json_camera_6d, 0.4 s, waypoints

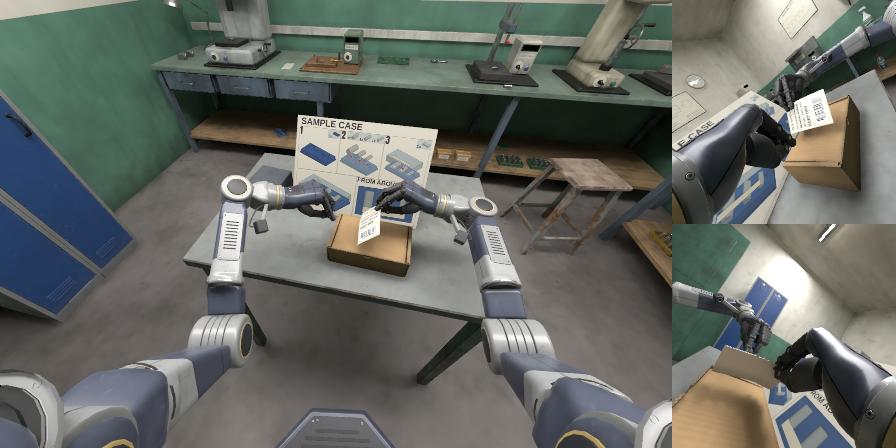R 118 -46 657, -82 24 52, -51 -72 -46, 0, tips 16 41 124, 23 49 125, 6 50 125, -10 43 56, -22 42 51. L -16 -23 661, 55 46 70, -79 54 27, 0, tips 15 -50 119, 25 -49 125, 5 -39 119, -10 -41 59, -22 -40 54. Base. Camera 593, 0 -69 -73
{"right": {"position": [0.118, -0.046, 0.657], "rotation": [-0.267, 0.646, -0.715, -0.512, -0.723, -0.463], "gripper": 0.000, "thumb": [0.016, 0.041, 0.124], "index": [0.023, 0.049, 0.125], "middle": [0.006, 0.050, 0.125], "ring": [-0.010, 0.043, 0.056], "little": [-0.022, 0.042, 0.051]}, "left": {"position": [-0.016, -0.023, 0.661], "rotation": [0.255, 0.704, -0.663, -0.794, 0.544, 0.272], "gripper": 0.000, "thumb": [0.015, -0.050, 0.119], "index": [0.025, -0.049, 0.125], "middle": [0.005, -0.039, 0.119], "ring": [-0.010, -0.041, 0.059], "little": [-0.022, -0.040, 0.054]}, "base": [0.000, 0.000, 0.000]}

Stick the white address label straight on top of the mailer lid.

{"right": {"position": [0.118, -0.033, 0.669], "rotation": [-0.321, 0.598, -0.734, -0.455, -0.777, -0.435], "gripper": 0.000, "thumb": [0.022, 0.083, 0.097], "index": [0.017, 0.027, 0.113], "middle": [0.004, 0.029, 0.111], "ring": [-0.011, 0.042, 0.056], "little": [-0.021, 0.042, 0.051]}, "left": {"position": [-0.016, -0.023, 0.661], "rotation": [0.255, 0.704, -0.663, -0.794, 0.544, 0.272], "gripper": 0.000, "thumb": [0.011, -0.042, 0.120], "index": [0.026, -0.052, 0.126], "middle": [0.003, -0.049, 0.126], "ring": [-0.011, -0.041, 0.059], "little": [-0.021, -0.041, 0.053]}, "base": [0.000, 0.000, 0.000]}
